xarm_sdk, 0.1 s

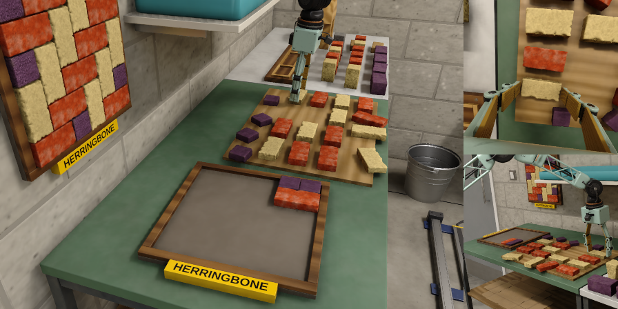R 832 -572 47, 7 0 -100, 3 100 0, 113. Base. Camera 621 846 622, 27 -81 -52, -95 -32 1
arm.set_servo_cartesian([831.8, -572.5, 46.7, -180.0, 3.9, 178.4])
arm.set_gripper_position(546)
base.move(0.0, 0.0, 0.0)

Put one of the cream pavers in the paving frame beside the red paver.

arm.set_servo_cartesian([831.9, -572.3, 46.5, -179.9, 4.0, 178.4])
arm.set_gripper_position(454)
